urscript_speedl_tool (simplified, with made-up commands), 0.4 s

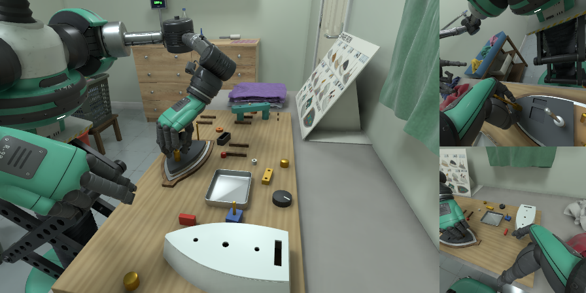R -193 211 292, -4 80 60, 96 20 -19, 96, tips 15 -9 124, 23 102 126, 7 103 125, -10 40 66, -21 39 60. L -116 294 523, -5 100 1, 86 4 51, 13, tips 16 -27 124, 15 -65 125, 6 -44 74, -10 -40 66, -22 -39 60. Base. Camera 364, -2 48 88, 100 4 0

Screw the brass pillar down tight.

right: speedl(in_tool([0.000, 0.000, 0.000, 0.00, 0.00, 0.00]), a=5)
right: rq_move(0)
right: set_thumb([0.000, 0.000, 0.000])
right: set_index([0.000, 0.000, 0.000])
right: set_middle([0.000, 0.000, 0.000])
right: set_ring([0.000, 0.000, 0.000])
right: set_little([0.000, 0.000, 0.000])
left: speedl(in_tool([0.000, 0.000, 0.000, 0.00, 0.00, 0.00]), a=5)
left: rq_move(241)
left: set_thumb([-0.003, -0.015, 0.000])
left: set_index([0.001, 0.014, 0.000])
left: set_middle([0.000, 0.000, 0.000])
left: set_ring([0.000, 0.000, 0.000])
left: set_little([0.000, 0.000, 0.000])
set_base([0.000, 0.000, 0.000])
